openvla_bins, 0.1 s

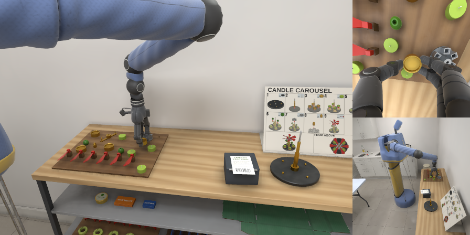R -161 104 1194, 5 91 42, 11 -43 90, 36, tips 0 -29 175, 15 30 178, -15 28 177. Base. Camera 638, -5 -91 -41

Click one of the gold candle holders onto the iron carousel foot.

146 124 121 128 131 129 35 128 128 128 128 128 128 128 128 128 128 128 128
